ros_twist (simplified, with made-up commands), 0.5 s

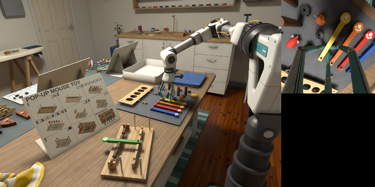R 410 -411 22, 0 0 -100, 28 96 0, 20, tips 0 -19 200, 11 8 200, -14 8 200. Base. Camera 313 690 612, 23 -87 -44, -97 -23 -4

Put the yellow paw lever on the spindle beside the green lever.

twist: {linear: {x: 0.000, y: 0.000, z: 0.000}, angular: {x: 0.00, y: 0.00, z: 0.00}}
gripper: {position: 0.000}
thumb: {thumb_x: 0.000, thumb_y: 0.028, thumb_z: -0.010}
index: {index_x: -0.026, index_y: -0.016, index_z: -0.013}
middle: {middle_x: 0.035, middle_y: -0.020, middle_z: -0.014}
cmd_vel: {linear: {x: 0.000, y: 0.000}, angular: {z: 0.000}}
